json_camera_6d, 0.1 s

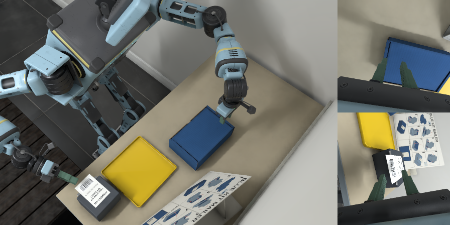R -357 257 1278, 88 45 17, 32 -27 -91, 38. L 233 22 1388, -2 52 86, -69 61 -39, 31. Base. Camera 1330, 3 -52 -86
{"right": {"position": [-0.357, 0.257, 1.278], "rotation": [0.359, -0.851, 0.384, 0.318, -0.275, -0.907], "gripper": 0.038}, "left": {"position": [0.233, 0.022, 1.388], "rotation": [0.720, 0.603, -0.344, -0.693, 0.608, -0.386], "gripper": 0.031}, "base": [0.000, 0.000, 0.000]}

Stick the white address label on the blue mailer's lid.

{"right": {"position": [-0.345, 0.263, 1.279], "rotation": [0.354, -0.855, 0.379, 0.321, -0.269, -0.908], "gripper": 0.035}, "left": {"position": [0.233, 0.022, 1.389], "rotation": [0.720, 0.603, -0.343, -0.693, 0.608, -0.386], "gripper": 0.031}, "base": [0.000, 0.000, 0.000]}
